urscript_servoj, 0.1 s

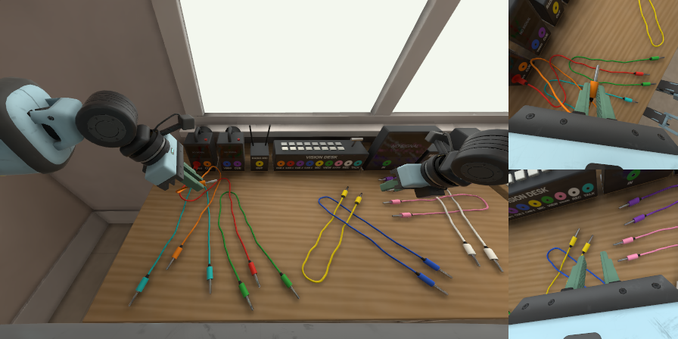R joints 121 79 -98 121 72 -68 46, 490 -385 127, 42 1 -91, 1 -100 -1, 27. L joints 133 51 -103 119 103 -60 -8, 462 141 179, 12 -41 -90, -96 -29 0, 13. Torso joints 416. Base. Head 0 46. Camera 190 0 504, 70 0 -72, 0 -100 0
servoj([2.1092, 1.3729, -1.7134, 2.1156, 1.2561, -1.1935, 0.7976]) # right
rq_move(192) # right
servoj([2.3129, 0.8957, -1.8030, 2.0754, 1.7908, -1.0459, -0.1444]) # left
rq_move(225) # left
set_torso([0.416])
set_base([0.000, 0.000, 0.0000])
set_head([0.0000, 0.7977])

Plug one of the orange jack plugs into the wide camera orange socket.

servoj([2.1081, 1.3721, -1.7143, 2.1146, 1.2556, -1.1928, 0.7977]) # right
servoj([2.3108, 0.8952, -1.8404, 2.0402, 1.6503, -1.0190, 0.1529]) # left
rq_move(255) # left
